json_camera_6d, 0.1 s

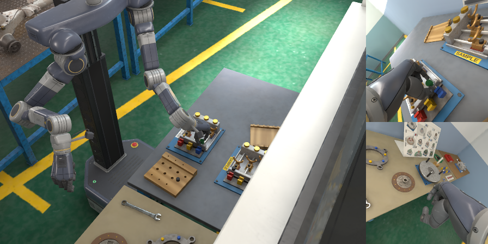R -407 233 1379, 2 70 71, 9 71 -70, 10, tips 18 29 106, 18 65 108, 6 43 74, -10 40 66, -21 39 59. L 88 84 1725, 2 70 71, -78 46 -43, 10, tips 15 -29 124, 15 -65 126, 6 -43 74, -10 -40 66, -22 -40 59. Base. Camera 1358, -2 -70 -71
{"right": {"position": [-0.407, 0.233, 1.379], "rotation": [0.996, -0.076, 0.047, 0.087, 0.708, -0.701], "gripper": 0.010, "thumb": [0.018, 0.029, 0.106], "index": [0.018, 0.065, 0.108], "middle": [0.006, 0.043, 0.074], "ring": [-0.010, 0.040, 0.066], "little": [-0.021, 0.039, 0.059]}, "left": {"position": [0.088, 0.084, 1.725], "rotation": [0.628, 0.545, -0.556, -0.778, 0.460, -0.428], "gripper": 0.010, "thumb": [0.015, -0.029, 0.124], "index": [0.015, -0.065, 0.126], "middle": [0.006, -0.043, 0.074], "ring": [-0.010, -0.040, 0.066], "little": [-0.022, -0.040, 0.059]}, "base": [0.000, 0.000, 0.000]}

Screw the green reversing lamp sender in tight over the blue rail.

{"right": {"position": [-0.407, 0.231, 1.380], "rotation": [0.996, -0.076, 0.047, 0.087, 0.707, -0.702], "gripper": 0.010, "thumb": [0.018, 0.029, 0.106], "index": [0.018, 0.065, 0.108], "middle": [0.006, 0.043, 0.073], "ring": [-0.010, 0.040, 0.066], "little": [-0.021, 0.039, 0.059]}, "left": {"position": [0.088, 0.083, 1.725], "rotation": [0.629, 0.547, -0.553, -0.777, 0.461, -0.429], "gripper": 0.004, "thumb": [0.015, -0.033, 0.124], "index": [0.016, -0.059, 0.126], "middle": [0.006, -0.043, 0.074], "ring": [-0.010, -0.040, 0.065], "little": [-0.021, -0.040, 0.059]}, "base": [0.000, 0.000, 0.000]}
